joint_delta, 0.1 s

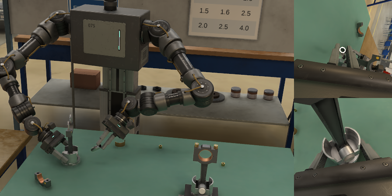R joints 62 26 -107 78 -10 19 -128, 518 -9 31, 3 86 -51, 100 -4 0, 80. L joints 49 46 -86 120 -11 -49 -39, 508 135 104, 64 -42 -64, 27 -67 70, 18. Torso joints 794. Camera 1977 725 969, -89 -24 -38, -28 96 4

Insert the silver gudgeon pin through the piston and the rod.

R501500499501499499500486 L477485524494478497671489
